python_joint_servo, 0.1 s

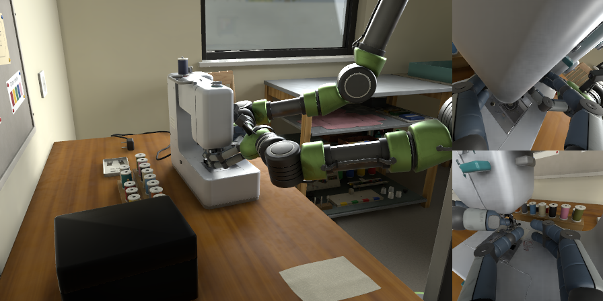R joints 23 10 67 80 -100 -8, 603 -197 106, 77 62 -17, 63 -78 0, 11, tips 0 -15 145, 12 13 146, -12 13 147. L joints -22 11 67 103 -64 14, 586 -157 132, 64 -73 -24, -59 -67 45, 86, tips 0 52 145, 12 -51 146, -12 -52 147. Torso joints 629. Base. Camera 721 726 433, -16 -93 -34, -99 17 0
right.servo_j([0.405, 0.178, 1.168, 1.391, -1.751, -0.142])
right.gripper.move(0.011)
right.move_thumb(0.000, -0.015, 0.145)
right.move_index(0.012, 0.013, 0.146)
right.move_middle(-0.012, 0.013, 0.147)
left.servo_j([-0.392, 0.193, 1.175, 1.797, -1.109, 0.245])
left.gripper.move(0.086)
left.move_thumb(0.000, 0.052, 0.145)
left.move_index(0.012, -0.051, 0.146)
left.move_middle(-0.012, -0.052, 0.147)
torso.move(0.629)
base.move(0.000, 0.000, 0.000)

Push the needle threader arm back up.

right.servo_j([0.405, 0.179, 1.165, 1.391, -1.752, -0.142])
right.move_thumb(0.000, -0.014, 0.146)
right.move_index(0.012, 0.014, 0.147)
right.move_middle(-0.012, 0.014, 0.147)
left.servo_j([-0.396, 0.202, 1.154, 1.805, -1.116, 0.231])
left.gripper.move(0.071)
left.move_index(0.012, -0.051, 0.147)
left.move_middle(-0.012, -0.043, 0.147)
